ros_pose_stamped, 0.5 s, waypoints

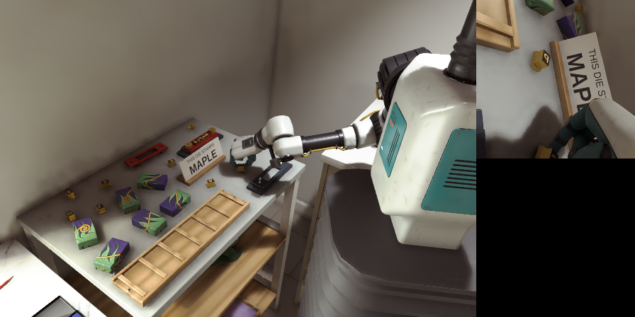R 360 -464 885, 7 -42 -90, 99 16 0, 6, tips 15 32 124, 16 62 125, 6 44 71, -10 40 63, -21 39 57. Base. Camera 288 584 1654, 6 -81 -58, -99 -11 4
pose: {position: {x: 0.3603, y: -0.4645, z: 0.8850}, orientation: {x: 0.631, y: 0.744, z: -0.140, w: 0.167}}
gripper: {position: 0.0064}
thumb: {thumb_x: 0.0154, thumb_y: 0.0316, thumb_z: 0.1236}
index: {index_x: 0.0163, index_y: 0.0623, index_z: 0.1249}
middle: {middle_x: 0.0065, middle_y: 0.0435, middle_z: 0.0714}
ring: {ring_x: -0.0096, ring_y: 0.0400, ring_z: 0.0630}
little: {little_x: -0.0211, little_y: 0.0391, little_z: 0.0570}
base: {forward: 0.0000, left: 0.0000, turn_left: 0.000}

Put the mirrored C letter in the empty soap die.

pose: {position: {x: 0.2995, y: -0.4610, z: 0.9350}, orientation: {x: 0.751, y: 0.623, z: -0.170, w: 0.140}}
gripper: {position: 0.0000}
thumb: {thumb_x: 0.0167, thumb_y: 0.0462, thumb_z: 0.1194}
index: {index_x: 0.0181, index_y: 0.0473, index_z: 0.1199}
middle: {middle_x: 0.0065, middle_y: 0.0437, middle_z: 0.0664}
ring: {ring_x: -0.0097, ring_y: 0.0399, ring_z: 0.0591}
little: {little_x: -0.0207, little_y: 0.0391, little_z: 0.0542}
base: {forward: -0.0001, left: 0.0001, turn_left: 0.000}
